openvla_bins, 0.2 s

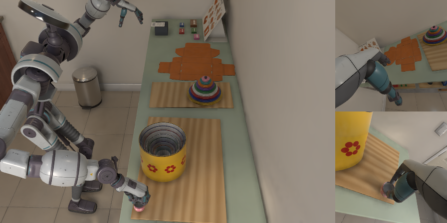R -134 414 1509, 2 75 66, 98 12 -16, 12, tips 21 37 153, 23 85 154, 9 54 82. L -247 -595 2203, 2 75 66, -95 23 -23, 119, tips 21 14 152, 30 -130 154, 6 -130 154. Base. Camera 1373, -2 -75 -66

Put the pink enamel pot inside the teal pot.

128 120 121 128 128 128 0 128 124 129 128 130 129 128 128 126 128 128 128 128 128 128 255 128 128 128 128 128 128 128 128 128 128 128 128
